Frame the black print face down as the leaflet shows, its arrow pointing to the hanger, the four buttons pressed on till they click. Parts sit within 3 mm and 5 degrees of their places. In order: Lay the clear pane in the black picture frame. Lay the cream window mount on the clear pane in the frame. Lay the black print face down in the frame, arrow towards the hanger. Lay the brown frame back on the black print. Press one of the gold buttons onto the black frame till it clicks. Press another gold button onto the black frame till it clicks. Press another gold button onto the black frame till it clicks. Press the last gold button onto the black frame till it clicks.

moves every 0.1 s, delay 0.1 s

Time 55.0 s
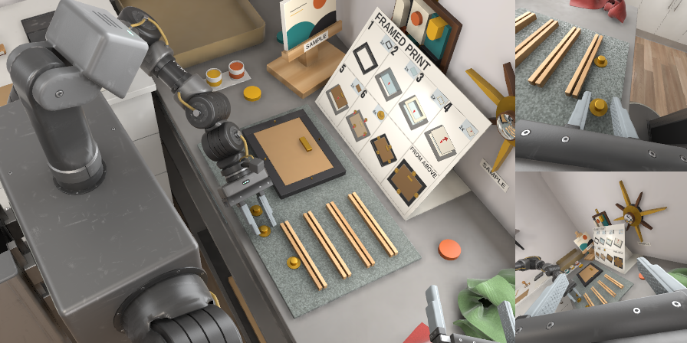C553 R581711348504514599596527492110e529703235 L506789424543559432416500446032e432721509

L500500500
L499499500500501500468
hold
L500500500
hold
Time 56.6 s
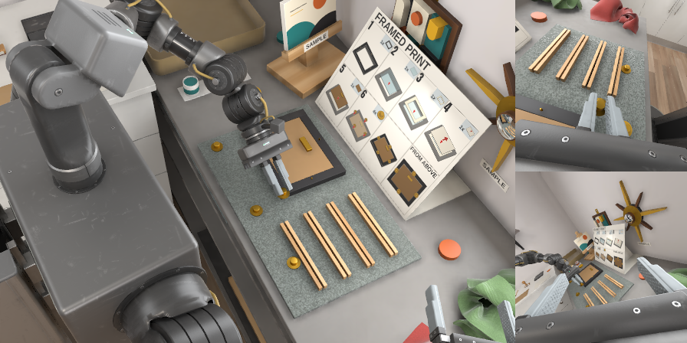C553 R581711348504514599596527492110e529702235 L519778445543559431415499447015e435709513

L527501545
L520508534
L512513520
L504511508
hold
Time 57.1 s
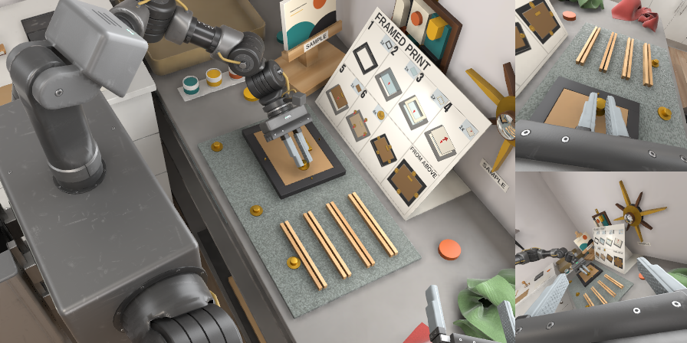C553 R581711348504514599596527492110e529703235 L530781465543559432415499447015e443708511

hold
hold
hold
L505500492
L509500485
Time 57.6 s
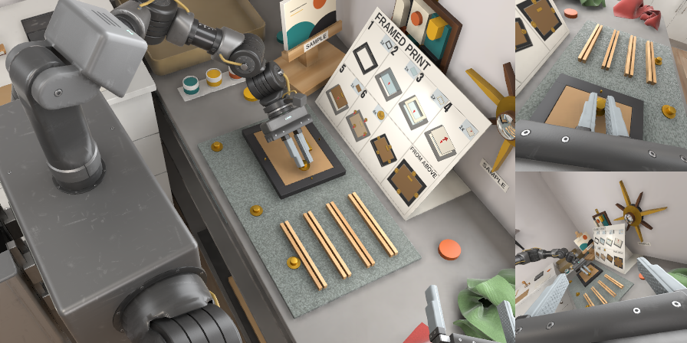C553 R581711348504514599596527492110e529703235 L530782466543559432416500446015e443708511

L510501481
L509501484
L506502489
L503503494
L501504499
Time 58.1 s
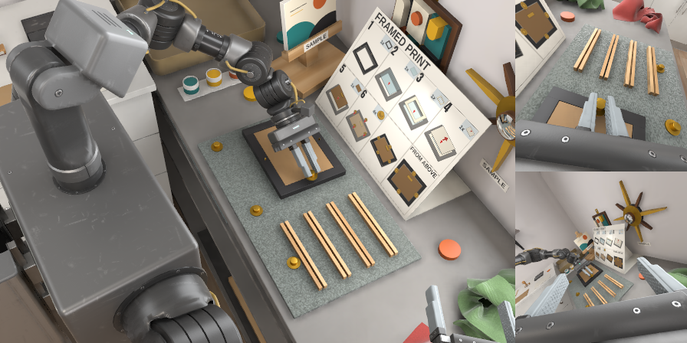C553 R581711348504514599596527492110e529703235 L535783458543559432415500447015e448710509

L500504500
L500504500
L499506500
L500509500
L500511500
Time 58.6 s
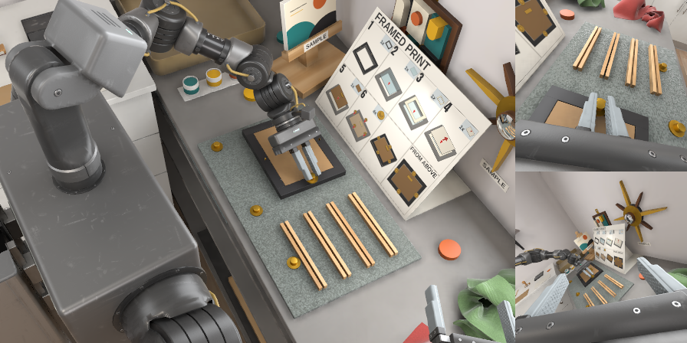C553 R581711348504514599596527492110e529703235 L535785458543559432416500446015e448711508

L500515500
L500520500
L500522500
L500523500
L500523500
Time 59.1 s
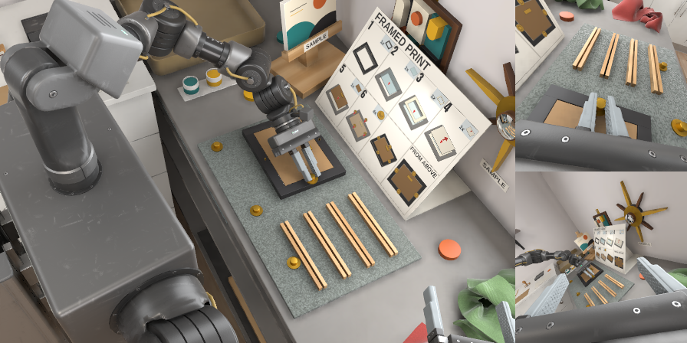C553 R580710347504514599596527492110e529702235 L535786458544556430415501447015e449713507

hold
hold
hold
L500517500
L500511500
L500506499
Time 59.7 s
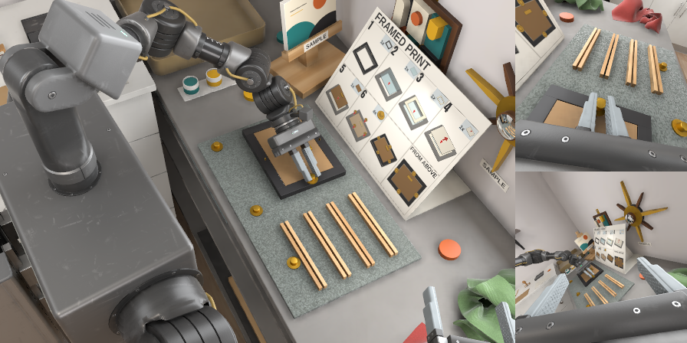C553 R580710347504514599596527492110e529703235 L535786458544557430415501447015e448713507

L500503499502500502513
L500502499
hold
hold
hold
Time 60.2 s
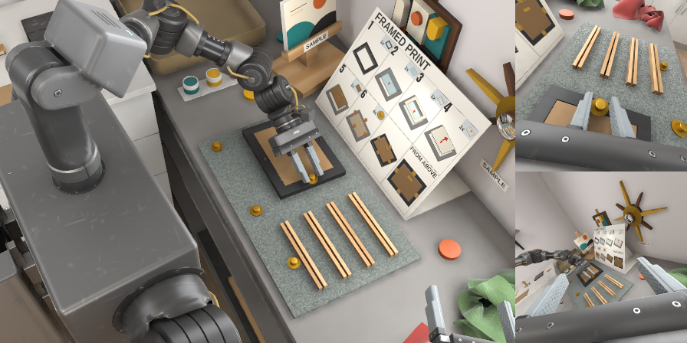C553 R581711348504514599596527492110e529703235 L535786458543559431415500447028e448712508

hold
L499490500501500501505
L496479499
L485474494500498500500
L470481488500497500500
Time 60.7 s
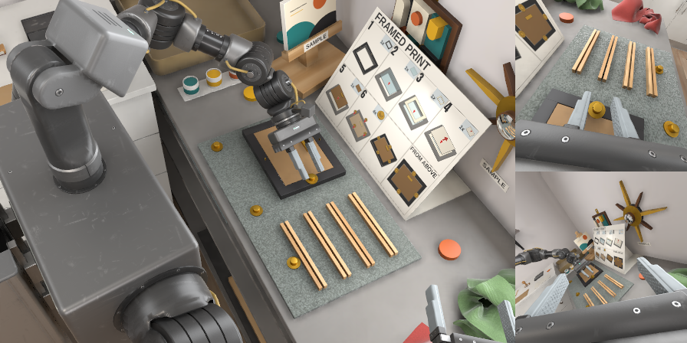C553 R581711348504514599596528492110e529703235 L533779457543559432416500446033e445708510

L459490483500496500500
L455496481499495500500
L453500479499495500500
L453502479499495500500e460502506
L456506479500496500500
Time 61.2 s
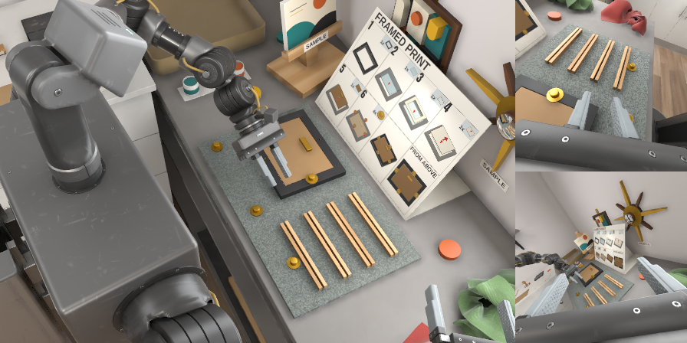C553 R581711348504514599596527492110e529703235 L513777448548559436420500440033e428709515

L463510482500496499500
L478515487
L491519492
L499514496
hold
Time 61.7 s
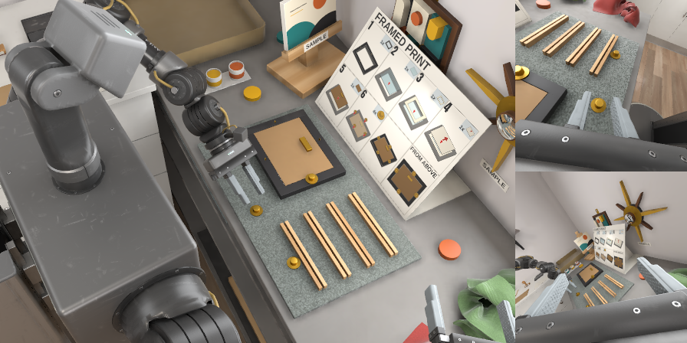C553 R581711348504514599596527492110e529703235 L500783441552559438423500436033e416713515

hold
hold
hold
L504506497
L506512493499500501500
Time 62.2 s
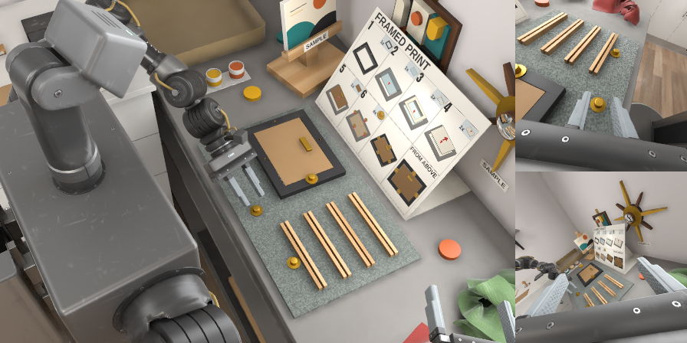C553 R581711348504514599596527492110e529703235 L500784441552559438423500436033e417714514

L505515493
L502514496
L501509498
hold
hold
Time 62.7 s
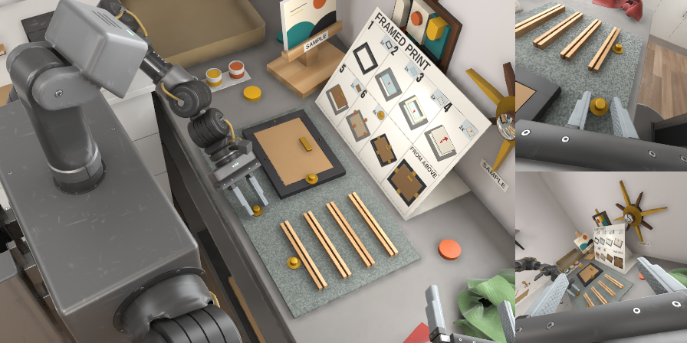C553 R581711348504514599596527492110e529703235 L502790438551559437423499436033e420718512

L500500500500500500468
hold
hold
hold
hold
hold
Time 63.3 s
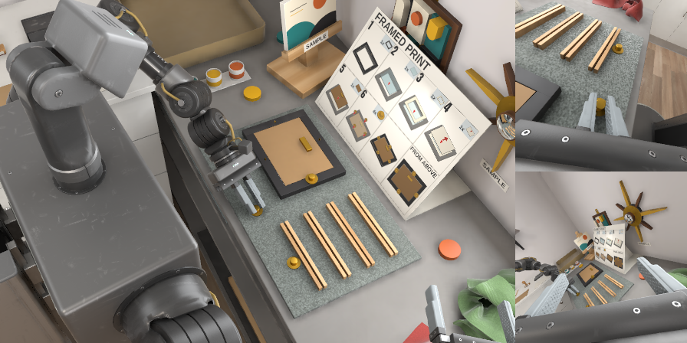C553 R581711348504514599596527492110e529703235 L502790438551559437423499436015e420718512

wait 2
L500488500
L501476502
L508470513500498500500
L515474526500497500500
L522484537500495500500
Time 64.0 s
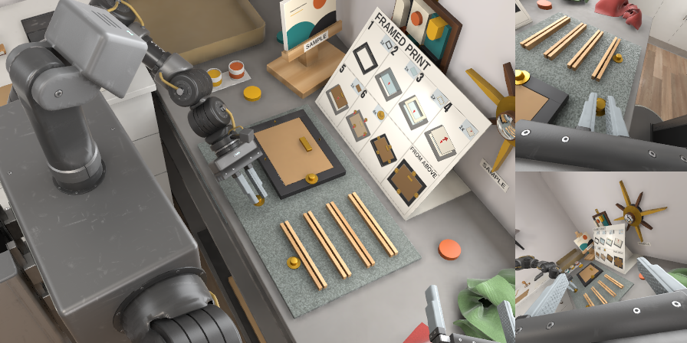C553 R581711348504514599596527492110e529703235 L504781442552559438424499435015e419714514

L527494544500494500500e504487504
L528500546500494500500
L528500546501494499500
L528500547501493500500
L528500547501493500500
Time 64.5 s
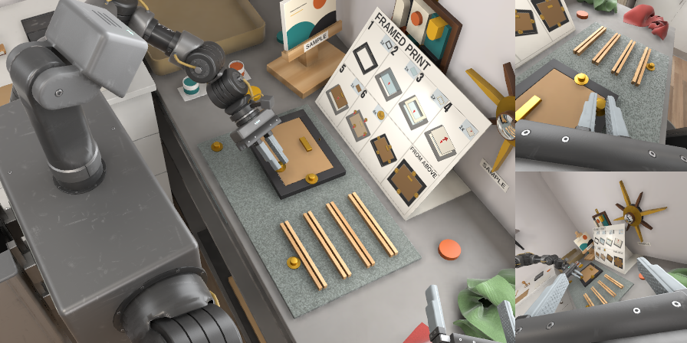C553 R581711348504514599596527492110e529703235 L517778464558559444431500428015e421708516

L528501547500493500500
L528500546500493500500
L527500545500494500500
L524501541501494500500
L517508529
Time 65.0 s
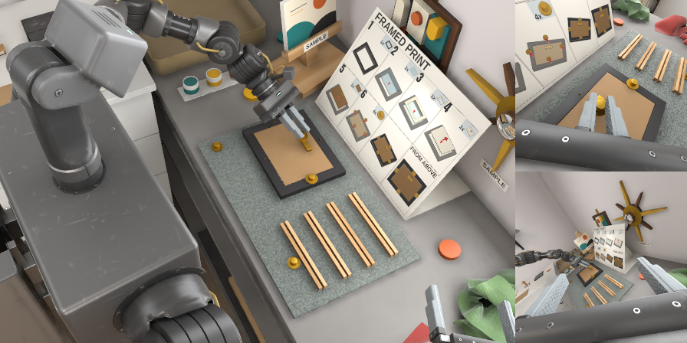C553 R581711348504514599596527492110e529703235 L533779490565559451440499420015e431708515

L510513516501497500500
L504511506
hold
hold
hold
L506500495
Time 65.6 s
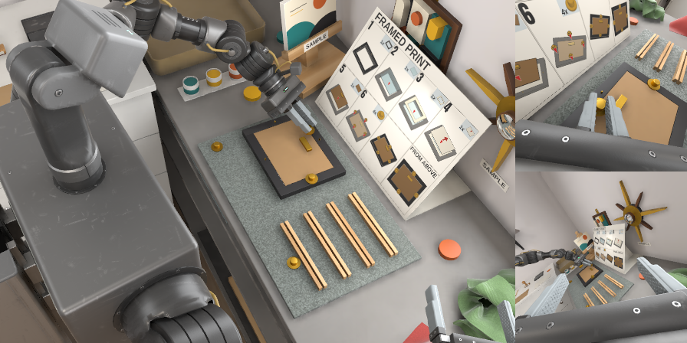C553 R581711348504514599596527492110e529703235 L535782494566559454442500418015e434710513

L512500490
L515500488
L513501489
L509501493
L505502496
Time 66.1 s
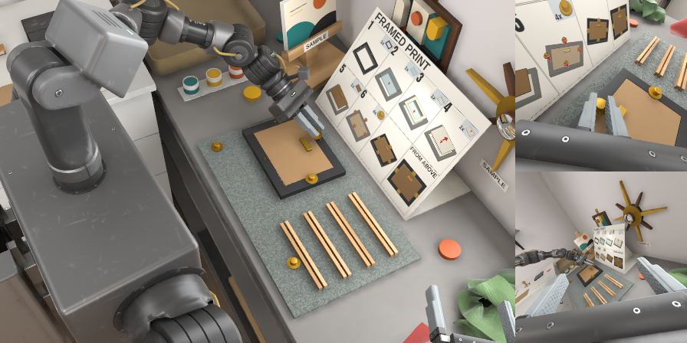C553 R581711348504514599596527492110e529703235 L540782490566559453442500418015e438711512

L502503499
L500504499
L499505500
L500506500
L500509500
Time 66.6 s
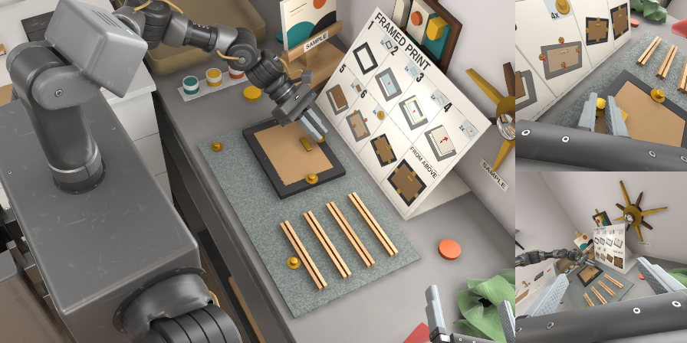C553 R581711348504514599596527492110e529703235 L542784489566559454442500418015e440712511

L500511500
L499513500500500500500
L499518500
L499520500
L499522500
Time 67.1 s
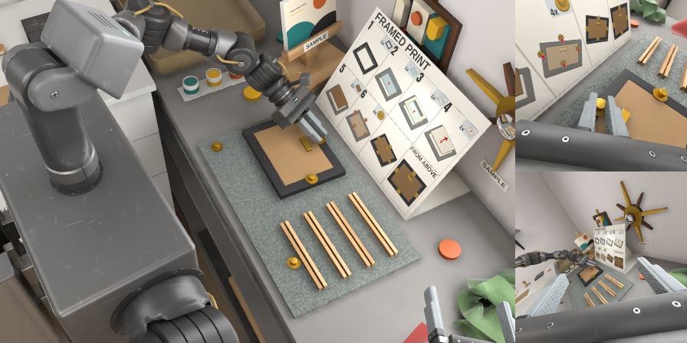C553 R580710347504514599596527492110e529703235 L542786489568557453442501418015e440714510

L499523500
hold
hold
L499522500
L499516500
L499510500
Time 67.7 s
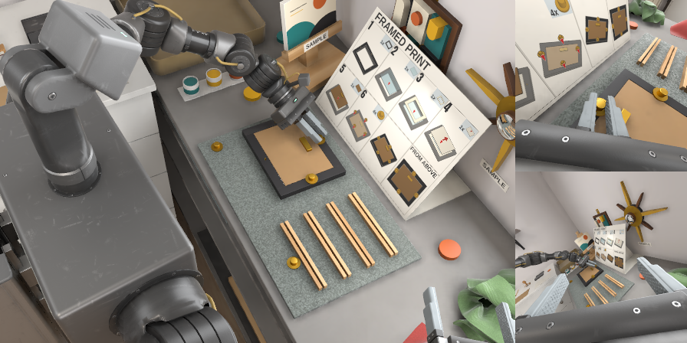C553 R580710347504514599596527492110e529703235 L542786489568556452442501418015e440715510

L499506500
L499502500501500503512
hold
hold
L500502500
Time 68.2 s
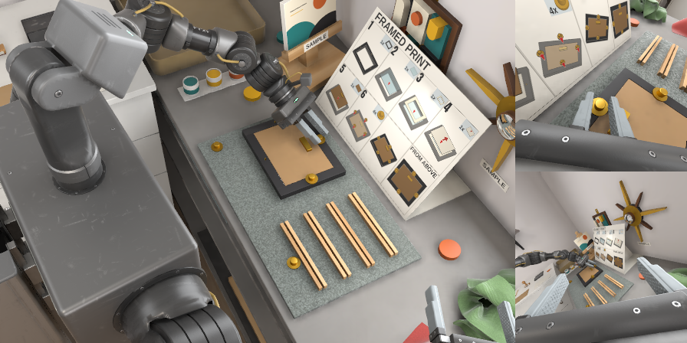C553 R581711348504514599596527492110e529703235 L542786489566558453442500418027e440714510

hold
hold
L499488500500500501505
L495476500500499501500
L480473501500494500500
L461483500500489500500e450487515
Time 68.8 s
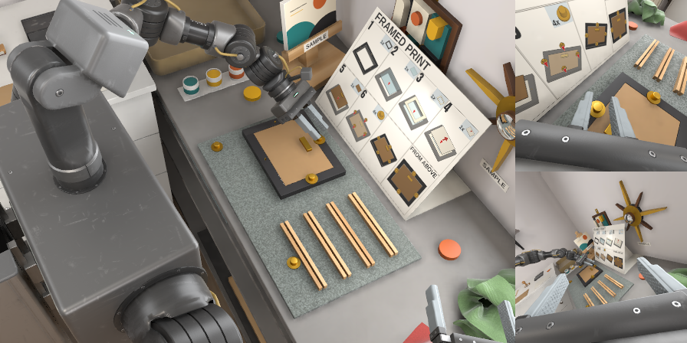C553 R581711348504514599596528492110e529703235 L540780489566559454443500418032e438711512

L449491500500486500500e440491512
L445497499500485501500
L445500499500485501500
L445501499500485500500
L444501499500485500500
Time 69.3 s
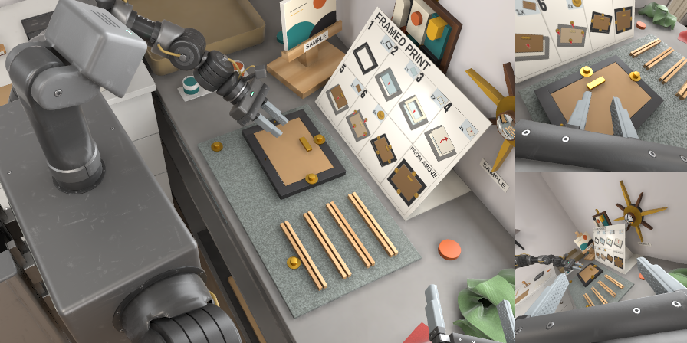C553 R581711348504514599596527492110e529703235 L514777489575560473466500406032e409706517

L444501499500485500500
L444501500500485501500
L445501500500485501500
L446504500500485500500
L452508500500487500500
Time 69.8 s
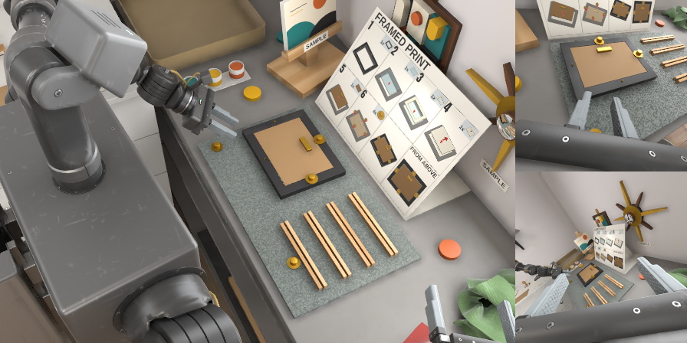C553 R581711348504514599596527492110e529703235 L483777488579561496495500400032e380699512

L470515500500491500500
L489520500
L500516500500499500500
hold
hold
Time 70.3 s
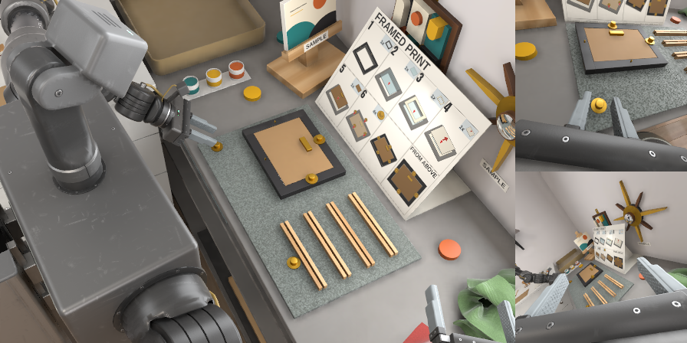C553 R581711348504514599596527492110e529703235 L475784488579561503504500400032e377701511

hold
hold
L505507500
L509513499499500500500
L508516498
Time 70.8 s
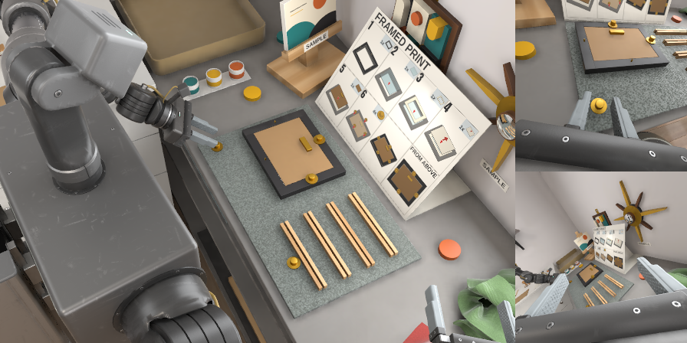C553 R581711348504514599596527492110e529703235 L476785488579561503504500400032e378702511

L504514499
hold
L500503500
hold
L500500500500500500468
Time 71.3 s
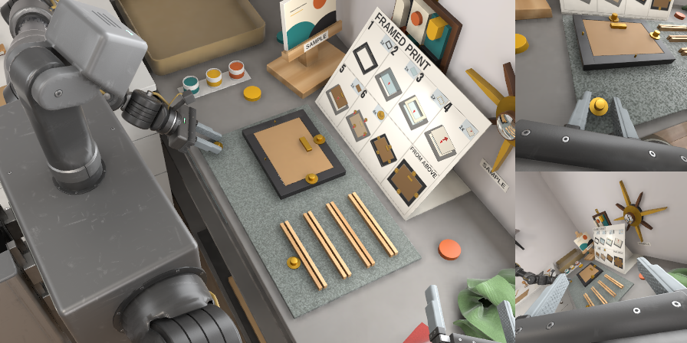C553 R581711348504514599596527492110e529703235 L478790488579561502504499400032e381706511

hold
L500500500
hold
hold
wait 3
L500489500
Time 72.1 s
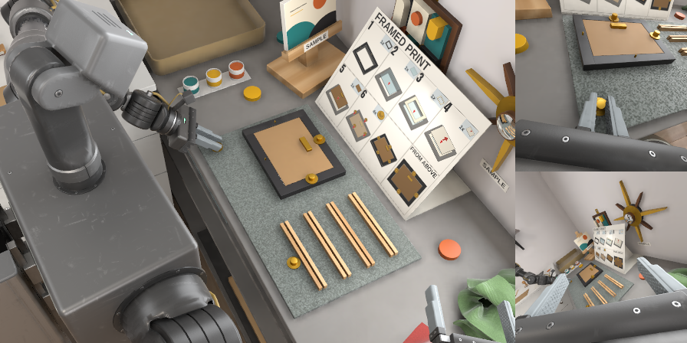C553 R581711348504514599596527492110e529703235 L478790488579561502504499400015e381706511

L502479499
L510471495e500485504
L519473488
L530481481
L538493477
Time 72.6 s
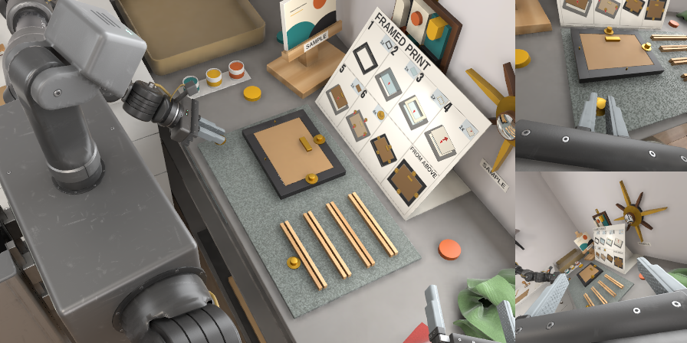C553 R581710348504514599596527492110e529702235 L482780486579561503504499400015e381702512

L539500477
L536502479
L524507485
L513511492
L504509497
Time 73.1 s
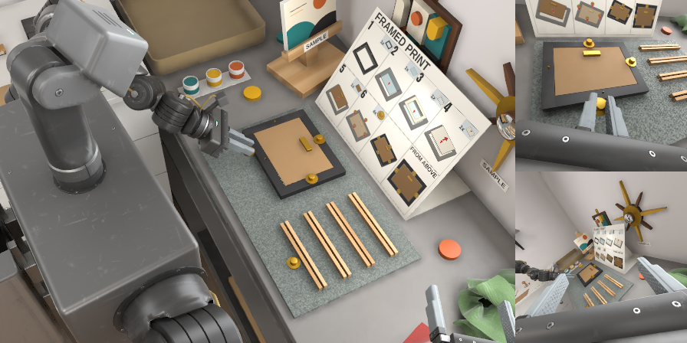C553 R581711348504514599596527492110e529703235 L499780475579561502504499400015e397713513

hold
L499501500
hold
hold
L508500500
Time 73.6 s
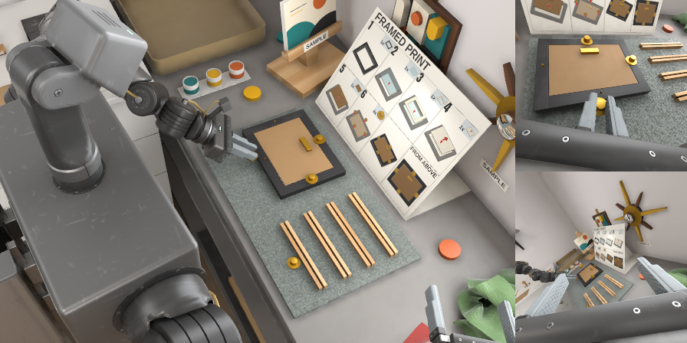C553 R581711348504514599596527492110e529703235 L500782474579561502504499400015e398715512

L515500500
L519501500
L517502500
L511502500
L505502500
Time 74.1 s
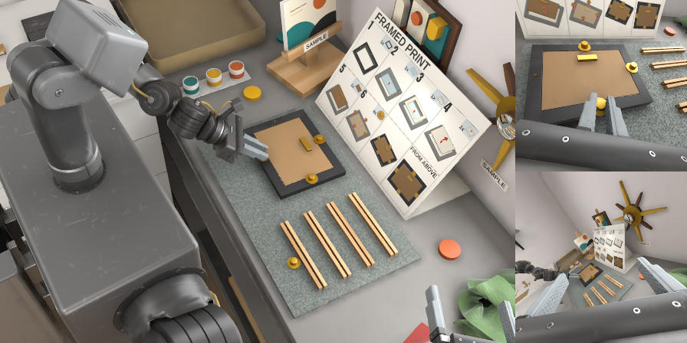C553 R581711348504514599596527492110e529703235 L507783475579561502504499400015e404717512

L501503500e505499501
L501504500e504500500
L500505500
L500506500
L500508500501500500500
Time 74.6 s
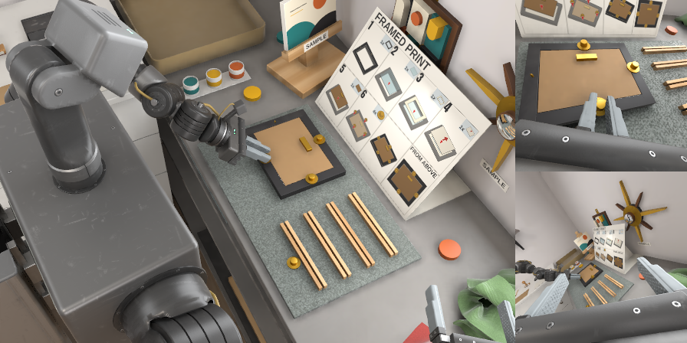C553 R581711348504514599596527492110e529702235 L508785474579561502504499400015e406718512

L499510500
L499514500
L499519500
L499521500
L499523500
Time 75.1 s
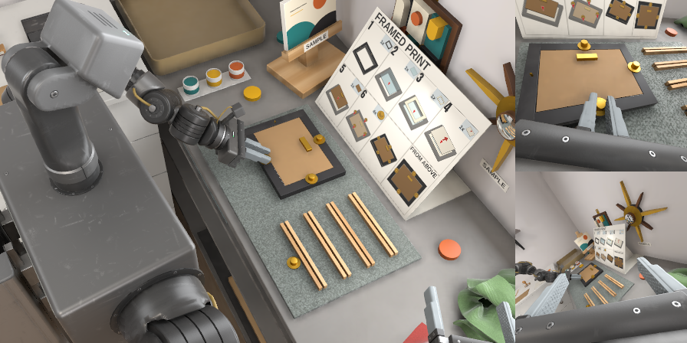C553 R580710347504514599596527492110e529702235 L508786475582558504504500400015e405721511

hold
hold
L499524500
L499523500
L499517500
L499511500
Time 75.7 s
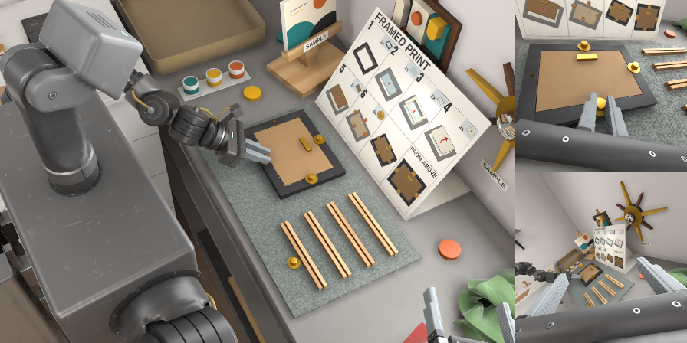C553 R580710347504514599596527492110e529702235 L508786474582557504504500400015e405721511

L499506500
L499503500499501504513
L499502500
L499502500500500502500
hold
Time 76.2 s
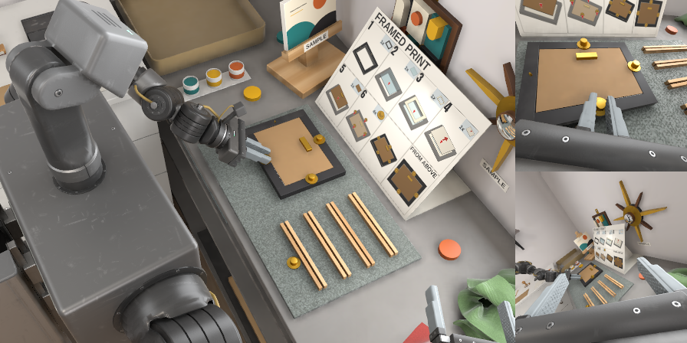C553 R581711348504514599596527492110e529703235 L508786475580560503504500400023e406719511

hold
hold
L500489500
L501477496500500500496
L504474480500502500500
L506482462500504500500
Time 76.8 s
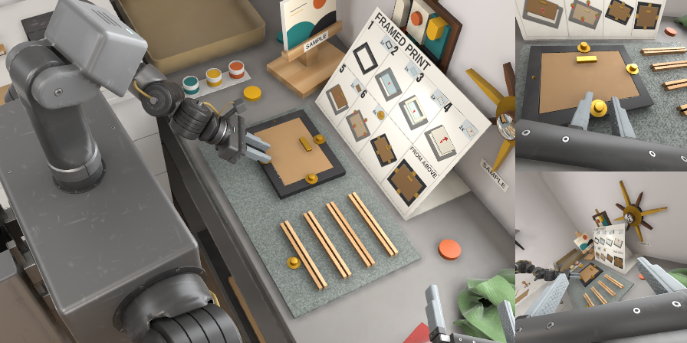C553 R581711348504514599596527492110e529702235 L508781474579561503504500400028e405717512

L508491449500506500500e525517494
L509497444500506499500e529525489
L509500443500507499500e530531484
L508501443500507500500
L508501444500506500500
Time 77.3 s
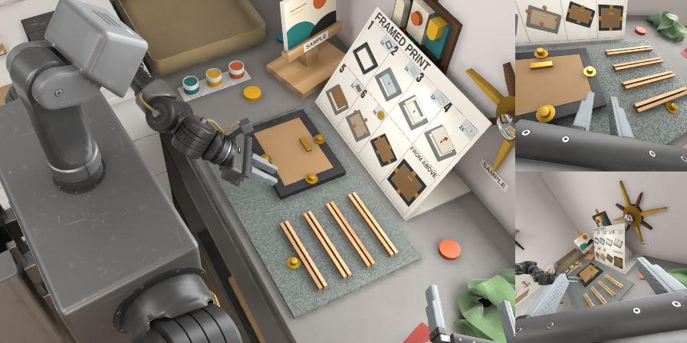C553 R581711348504514599596527492110e529703235 L512777450580560495494500400024e417726508

L508501443500506499500
L509500443500506499500
L508501444500506499500e523536462
L509503447499506499500e522533460
L509508452500506500500e516531460
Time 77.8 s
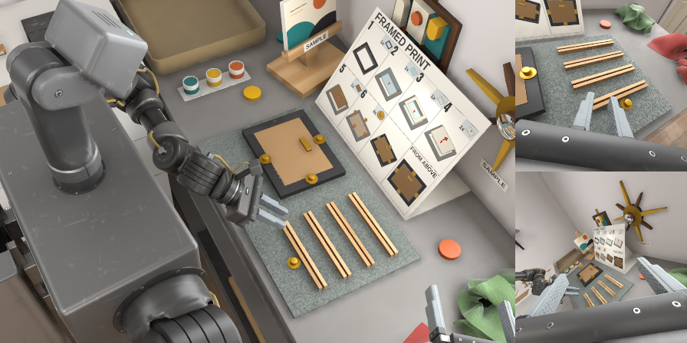C553 R581711348504514599596527492110e529702235 L517777418579559486482500402024e432749488

L508514467e509522471
L506518484e504511484
L503514495
hold
hold
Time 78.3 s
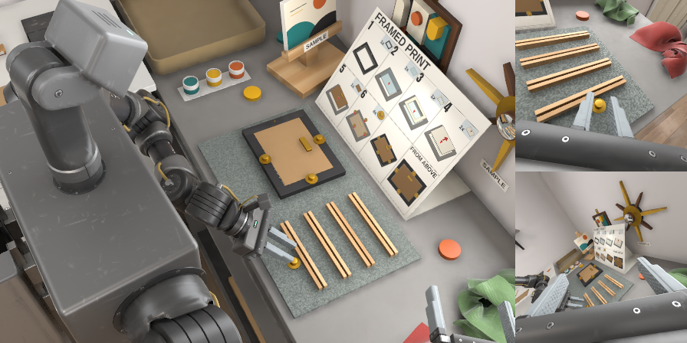C553 R581711348504514599596527492110e529703235 L520783406578560483478500402024e435755479

hold
hold
L505506499499501499500
L508512498
L508516498
L504514498
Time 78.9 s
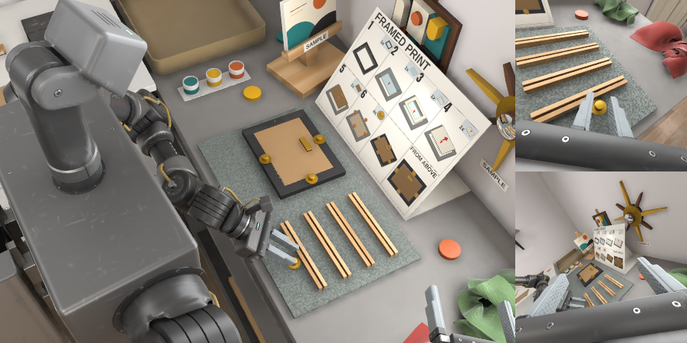C553 R581711348504514599596527492110e529703235 L522786406579559481477500403024e436755479

L501509499
hold
L501503500
L501502500500500500477
hold
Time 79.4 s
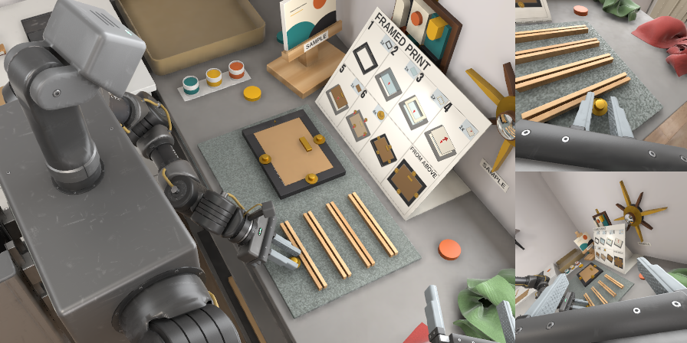C553 R580711348504514599596527492110e529703235 L523789405579558482477500403023e436756478

hold
hold
hold
hold
L501487500
L501474502
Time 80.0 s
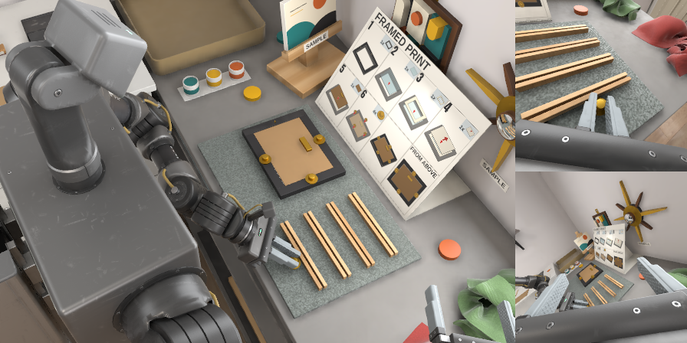C553 R581711348504514599596527492110e529703235 L523789405579559482478500403015e436756478

L498470516
L494476533
L492485548
L491494553
L491499556
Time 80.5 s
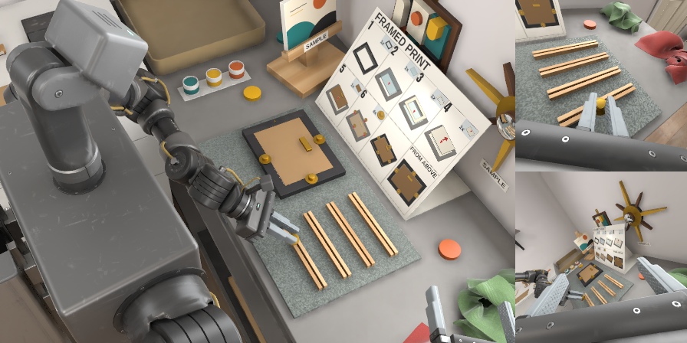C553 R581711348504514599596527492110e529703235 L521778417579558482478500403015e434746491

L491501555e474458536
L491500555e473460531
L491500555
L491500556500500501500
L491500556
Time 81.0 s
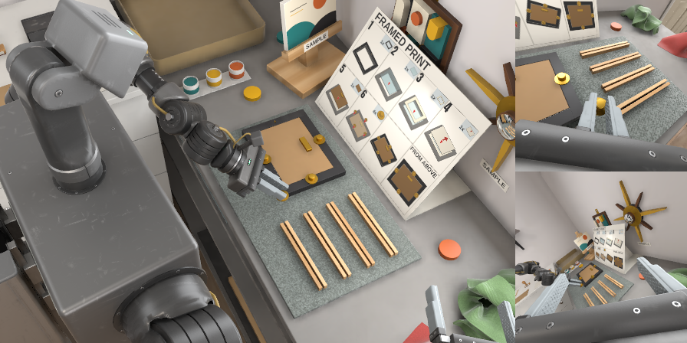C553 R581711348504514599596527492110e529703235 L517778445579558482477500403015e420726509

L492500556
L492500555
L491500555
L491500555
L491500556
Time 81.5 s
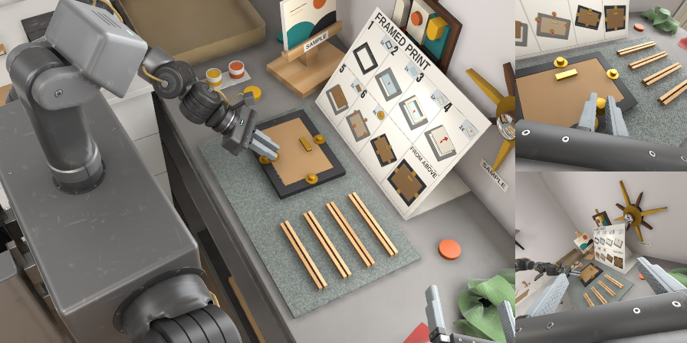C553 R581711348504514599596527492110e529703235 L512778473579559481477499403015e406712514

L492500555
L491500554e490484503
L492501550
L494507537501499500500
L497513520
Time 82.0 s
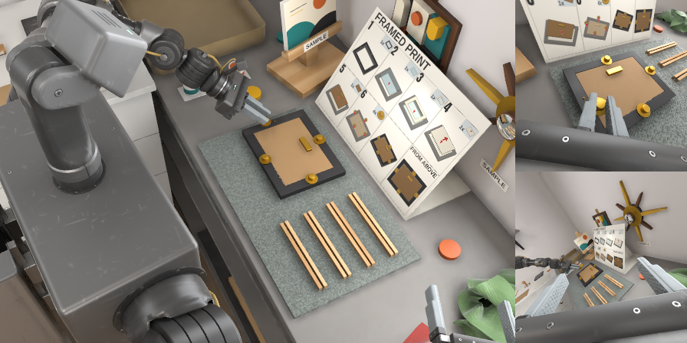C553 R581711348504514599596527492110e529703235 L507778503579559481477499403015e398704516

L499511508
hold
hold
hold
L507500498
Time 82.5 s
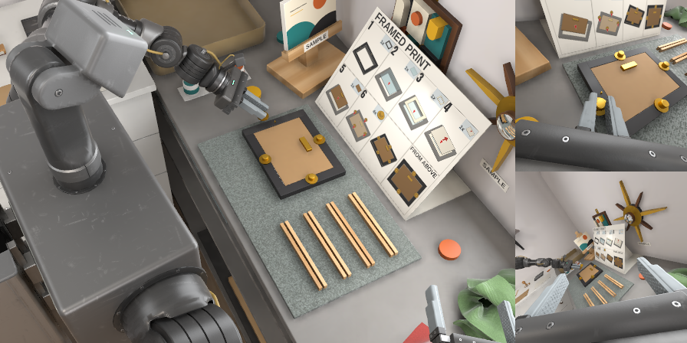C553 R581711348504514599596527492110e529703235 L507782507579559482478500402015e399705516

L514501496
L518501495
L517501495
L511501497
L505503498
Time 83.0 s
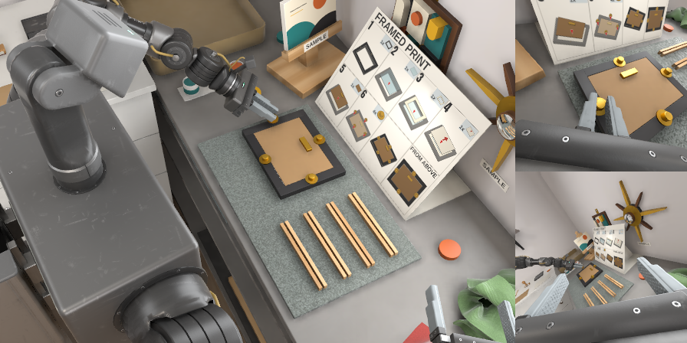C553 R581711348504514599596527492110e529703235 L514782505579559482478500402015e404707516

L501504500
L500504500
L500504500
L500506499
L500509499
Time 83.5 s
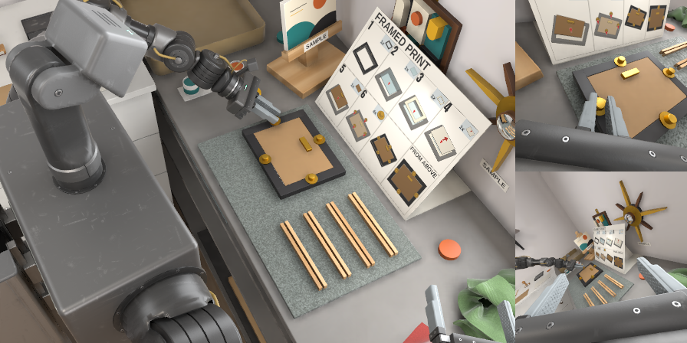C553 R581711348504514599596527492110e529703235 L514784505579559482478500402015e406709515

L500511500
L499515500
L499519500
L499522500
L499523500
